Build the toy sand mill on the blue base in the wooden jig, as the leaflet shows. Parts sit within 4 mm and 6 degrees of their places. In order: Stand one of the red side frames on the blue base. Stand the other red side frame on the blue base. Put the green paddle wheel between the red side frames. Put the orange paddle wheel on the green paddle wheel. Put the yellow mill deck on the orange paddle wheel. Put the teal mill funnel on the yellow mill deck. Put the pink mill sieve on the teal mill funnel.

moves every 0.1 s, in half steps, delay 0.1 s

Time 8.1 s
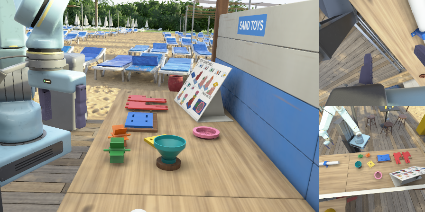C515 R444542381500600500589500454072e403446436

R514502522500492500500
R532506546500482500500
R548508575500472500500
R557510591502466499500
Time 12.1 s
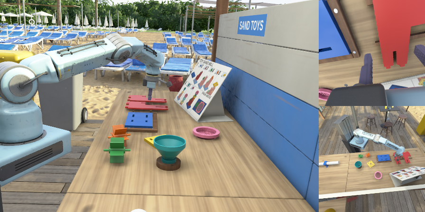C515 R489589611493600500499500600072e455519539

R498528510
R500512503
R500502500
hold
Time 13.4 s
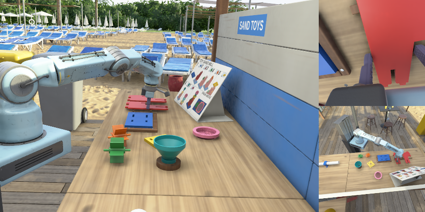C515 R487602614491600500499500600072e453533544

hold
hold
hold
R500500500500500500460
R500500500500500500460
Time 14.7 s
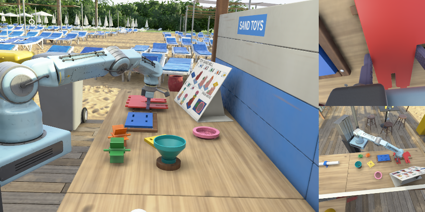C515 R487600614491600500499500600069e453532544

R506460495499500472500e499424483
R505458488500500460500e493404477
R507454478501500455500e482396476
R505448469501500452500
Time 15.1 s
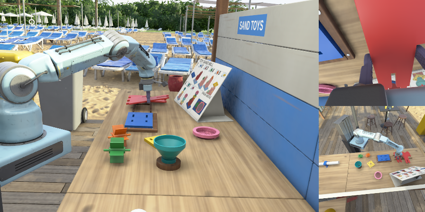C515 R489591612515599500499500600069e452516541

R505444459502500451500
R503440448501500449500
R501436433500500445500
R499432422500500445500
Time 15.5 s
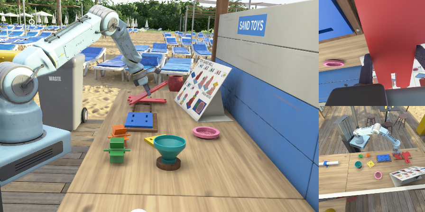C515 R490579602551586501499500600069e442493537

R498432412500500445500e419418482
R499438406500502448500e428436483
R499446403501502449500e436452486
R499456401500502450500e447466493
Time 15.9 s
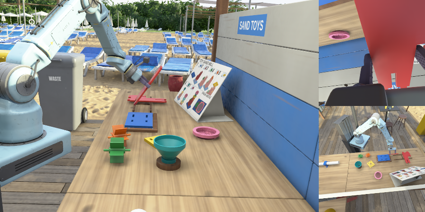C515 R489564582581559501499500600069e425475533

R501468397498502449500e460484505
R503480395500502448500e472504519
R506498405501502452500
R509518427500500460500
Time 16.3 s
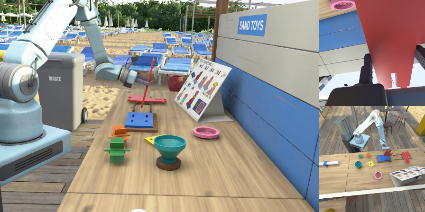C515 R489558560597526501499500600069e416470533

R506534458500500476500
R503536485
R502522496
hold
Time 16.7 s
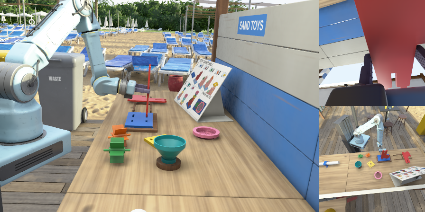C515 R490564552599512501499500600069e417480542

hold
hold
R497510503499498498500
R497520505
R497526505
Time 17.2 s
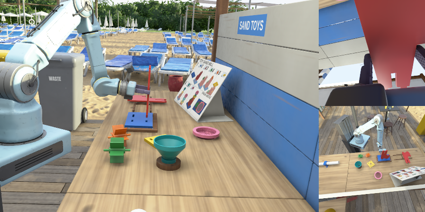C515 R490565552599511501499500600069e417481543

R498526501500500500508
R500530500
R500532500
R500520500
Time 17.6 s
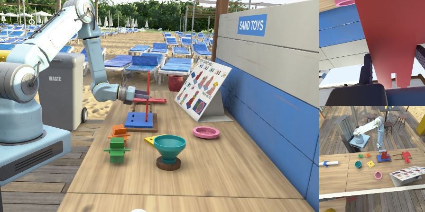C515 R490571553599511502498501600070e418487547

R500506500
hold
hold
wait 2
R500500500499500498510
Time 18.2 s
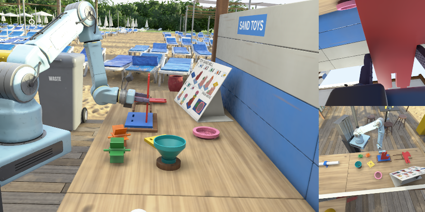C515 R490574553599511502498500600070e418489548

hold
hold
R500498500501502502500
R497496500
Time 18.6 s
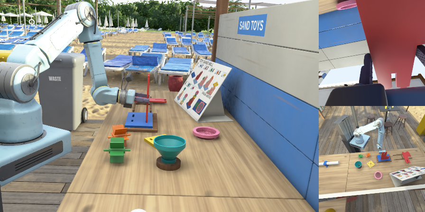C515 R490574553599510502498501600072e418490549

R493494498
R487494498
R480492498
R473488499
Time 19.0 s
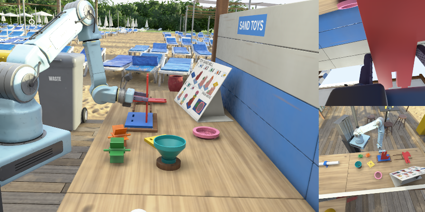C515 R488573553599511501499500600072e417488548

R466482500
R472484501
R486494499
hold
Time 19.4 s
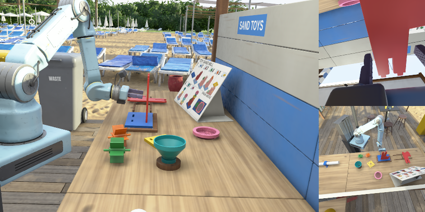C515 R482570552599511501499500600072e413485547

hold
hold
R494502526
R486508557500500503500e492506506
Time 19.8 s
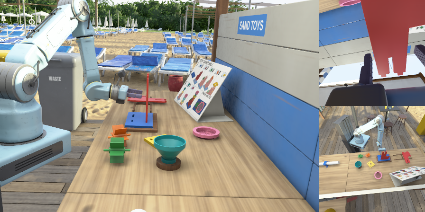C515 R481570552599511501499500600072e412485547

R475514587498498507500
R470518607499496508500
R465518619499496508500
R464520621499496511500
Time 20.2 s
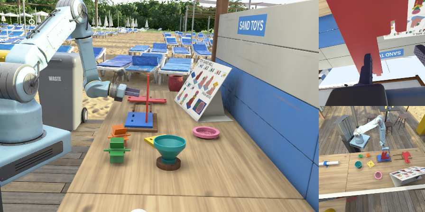C515 R477572570599515502498501600072e409487550

R462520622499496511500
R459522624499496511500e490540525
R456524621499496514500e494546526
R457524619499496514500e491552526
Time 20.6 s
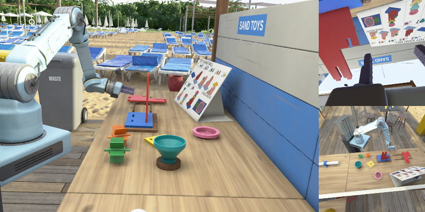C515 R469577597597523504495501600072e405495555

R454526621500494516500
R454530618499492517500
R459532609498492520500
R462538603498492523500
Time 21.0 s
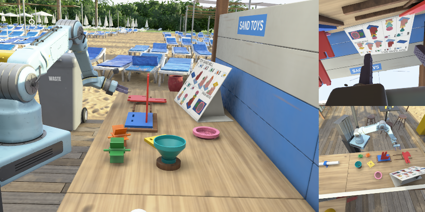C515 R459583623594534507492501600072e403508562

R474546593498490528500
R488552579498488531500
R510548552500492524500
R525544526499496511500
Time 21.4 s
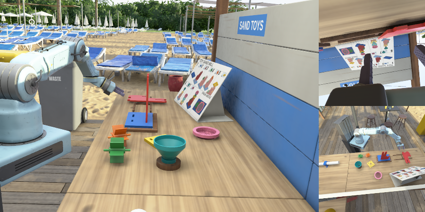C515 R453592644584553512485501599072e405526566

R523528509
hold
hold
R500500500
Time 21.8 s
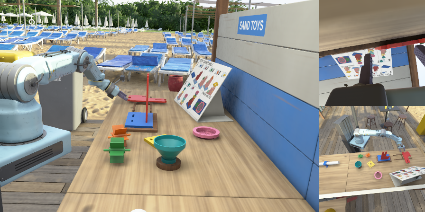C515 R457598647581557513483501599072e407535567

hold
hold
hold
hold
R510508502501500502500
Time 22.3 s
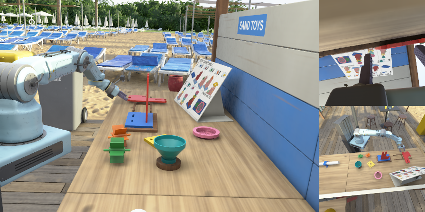C515 R457598647581557514483500599072e407535567

R520518504
R521522503
R515518503
hold
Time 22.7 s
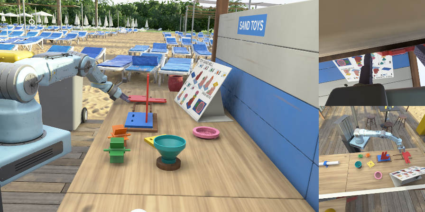C515 R460602648581557514483500599072e409540566

hold
R500500500
R500500500500500500460
R502500499500500500460
R500500500500500500460
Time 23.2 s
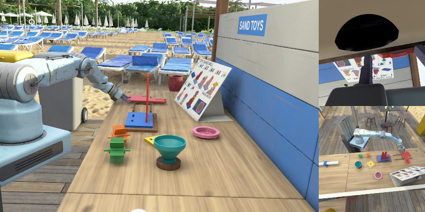C515 R461603648581557514483500599071e409541566

R500500500500500500460
R500500500500500500460
R500498500500500500466
R500500500
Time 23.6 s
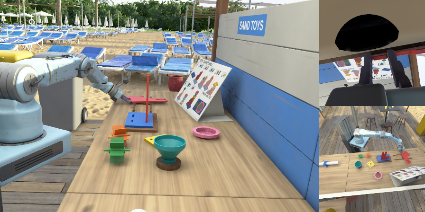C515 R461602648581557514483500599024e409541566

hold
hold
hold
hold
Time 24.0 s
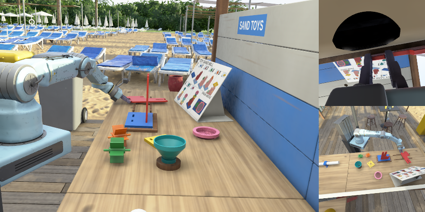C515 R461602648581557514483500599023e409541566

hold
R495496485500504500500
R488494468500510500500
R480492452500514500500e502444499
R475498443500518500500e499446496
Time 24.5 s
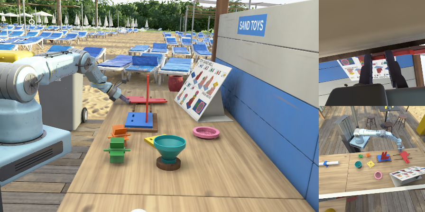C515 R460602643581557510488500599023e409536566

R474498436500520500500e496448495
R474500436500520500500
R475498437500520500500
R475500440499518498500
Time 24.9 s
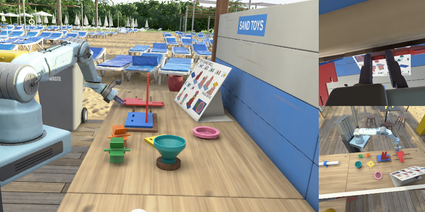C515 R454602630582557499502500600023e408525565

R480504452499514498500
R486508468500510500500
R494504484500506500500
hold
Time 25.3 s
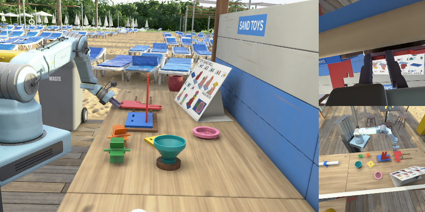C515 R450602620582557491511500599023e407519564

hold
R498500501
hold
hold
R502500499500500500512
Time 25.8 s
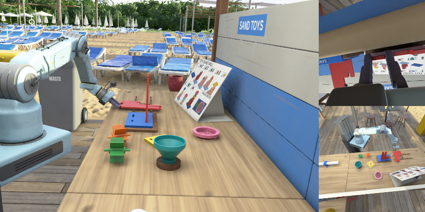C515 R450602620582557490512500599023e406519564

hold
R500500500
hold
R497498500
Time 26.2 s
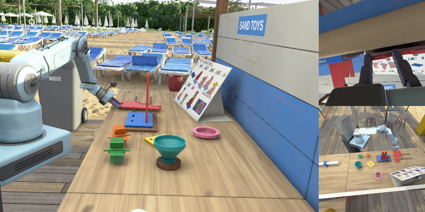C515 R450602620582557490512500599036e406519564

R495494497
R485484497
R473474499
R474458504501500510500
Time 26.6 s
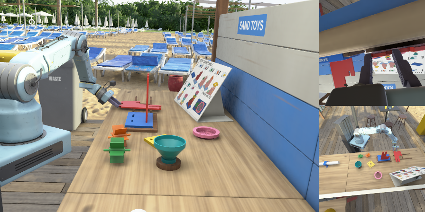C515 R448601620582557490512500599036e406517564

R488444510502500524500
R519436510503498540537e568438463
R551434507503496553500e603440449
R578438499504496560500e623456437
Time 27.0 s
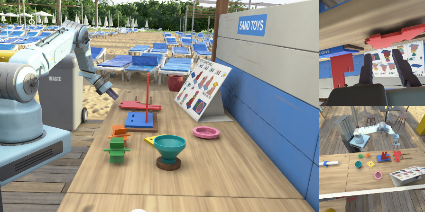C515 R446590622571570492511501599036e411507559

R594456493505496561500
R602482487506496563500
R599508481506496563500
R585530480504496560500
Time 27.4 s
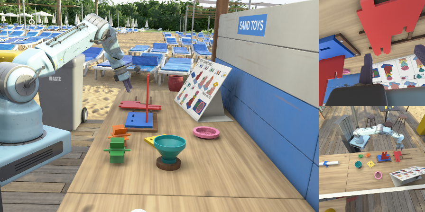C515 R464580620533594497507501600072e437502547

R565548481503498556500
R540556485504498544500
R518554490504498526500
R503538497501500510500
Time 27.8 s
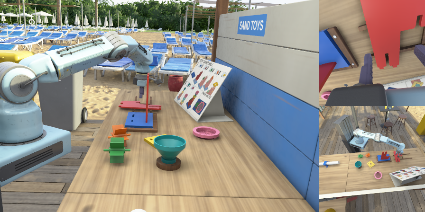C515 R479589616494600500504500600072e452520542

R500518500
hold
hold
hold
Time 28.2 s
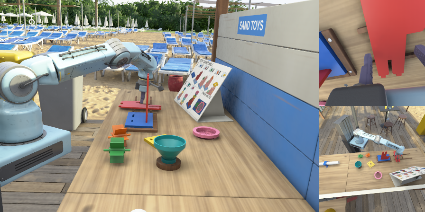C515 R479594615489599500504500600072e453525542

R497512500
R494524500500502497500
R496528498
R497526500
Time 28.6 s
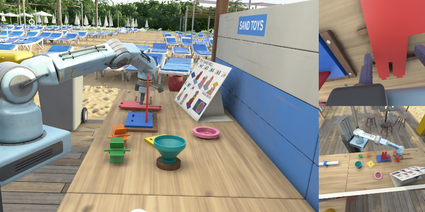C515 R479597615490600500505500600072e454525542

R497528500
R497528500
R500516500
hold
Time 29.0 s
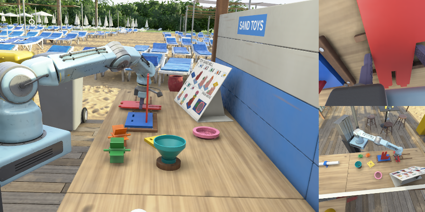C515 R478603615491600500505500600072e454528543

R498500501
hold
hold
hold
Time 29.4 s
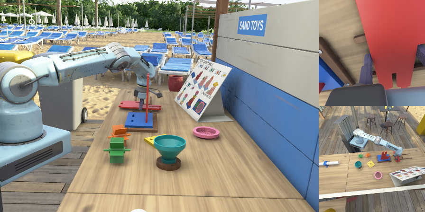C515 R478603615491600500505500600072e454528543

R500500500500500500460
R500500500500500500460
R500500500500500500460
R502500499500500500490
R502500499500500500490
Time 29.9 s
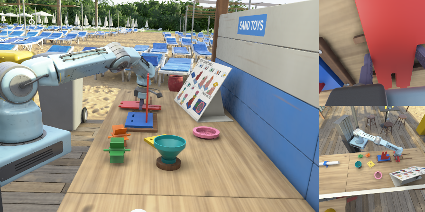C515 R478603615491600500505500600070e454528543

R500500500500500500490
R500488500
R500466500
R502446496499500490500
